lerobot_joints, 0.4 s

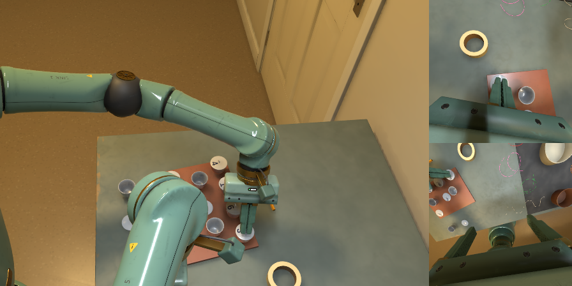R joints 125 27 -94 100 -105 115 -146, 466 -93 281, 0 0 -100, 0 -100 0, 110. L joints 84 18 -72 48 125 -93 -44, 639 100 61, -5 -49 -87, -99 10 0, 2. Torso joints 264. Camera 463 -356 951, 11 61 -79, 99 -8 8
{"right_j1.pos": 124.9, "right_j2.pos": 27.2, "right_j3.pos": -93.9, "right_j4.pos": 99.6, "right_j5.pos": -105.5, "right_j6.pos": 114.6, "right_j7.pos": -145.6, "right_grip.pos": 100, "left_j1.pos": 83.9, "left_j2.pos": 17.8, "left_j3.pos": -72.2, "left_j4.pos": 47.7, "left_j5.pos": 125.3, "left_j6.pos": -93.0, "left_j7.pos": -43.7, "left_grip.pos": 2, "t1.pos": 264.4}

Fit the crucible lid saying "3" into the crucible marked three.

{"right_j1.pos": 124.9, "right_j2.pos": 27.2, "right_j3.pos": -93.9, "right_j4.pos": 99.6, "right_j5.pos": -105.5, "right_j6.pos": 114.6, "right_j7.pos": -145.6, "right_grip.pos": 100, "left_j1.pos": 83.9, "left_j2.pos": 17.7, "left_j3.pos": -72.4, "left_j4.pos": 47.8, "left_j5.pos": 124.9, "left_j6.pos": -92.8, "left_j7.pos": -43.6, "left_grip.pos": 20, "t1.pos": 264.3}
